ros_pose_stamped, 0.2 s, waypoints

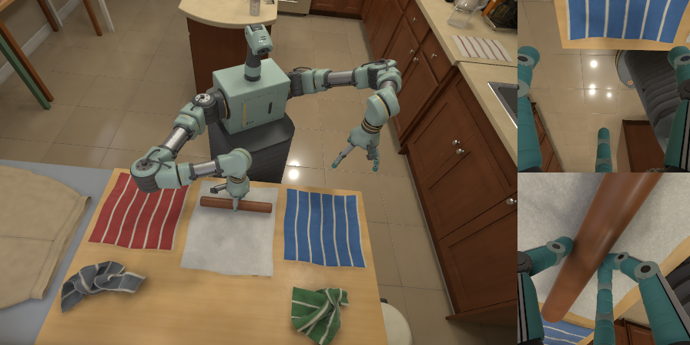R 369 -223 895, 0 0 -100, -85 53 0, 24, tips 0 -46 146, 5 5 146, -5 5 146. L 497 168 1103, 0 0 -100, 0 -100 0, 142, tips 0 82 147, 71 -41 147, -71 -41 147. Base. Camera 860 -457 1848, -48 32 -82, 46 89 7
right_pose: {position: {x: 0.3686, y: -0.2230, z: 0.8946}, orientation: {x: 0.487, y: -0.873, z: 0.001, w: 0.000}}
right_gripper: {position: 0.0237}
right_thumb: {thumb_x: 0.0000, thumb_y: -0.0457, thumb_z: 0.1462}
right_index: {index_x: 0.0049, index_y: 0.0047, index_z: 0.1462}
right_middle: {middle_x: -0.0052, middle_y: 0.0048, middle_z: 0.1459}
left_pose: {position: {x: 0.4969, y: 0.1684, z: 1.1034}, orientation: {x: -1.000, y: 0.000, z: 0.001, w: 0.001}}
left_gripper: {position: 0.1421}
left_thumb: {thumb_x: 0.0000, thumb_y: 0.0820, thumb_z: 0.1466}
left_index: {index_x: 0.0711, index_y: -0.0410, index_z: 0.1465}
left_middle: {middle_x: -0.0711, middle_y: -0.0410, middle_z: 0.1465}
base: {forward: 0.0000, left: 0.0000, turn_left: 0.000}

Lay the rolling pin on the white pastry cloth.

right_pose: {position: {x: 0.3684, y: -0.2228, z: 0.8947}, orientation: {x: 0.487, y: -0.873, z: 0.003, w: -0.001}}
right_gripper: {position: 0.0100}
right_thumb: {thumb_x: 0.0000, thumb_y: -0.0327, thumb_z: 0.1442}
right_index: {index_x: 0.0049, index_y: 0.0026, index_z: 0.1412}
right_middle: {middle_x: -0.0052, middle_y: 0.0028, middle_z: 0.1409}
left_pose: {position: {x: 0.4968, y: 0.1681, z: 1.1035}, orientation: {x: -1.000, y: 0.000, z: 0.000, w: 0.000}}
base: {forward: 0.0000, left: 0.0004, turn_left: 0.001}
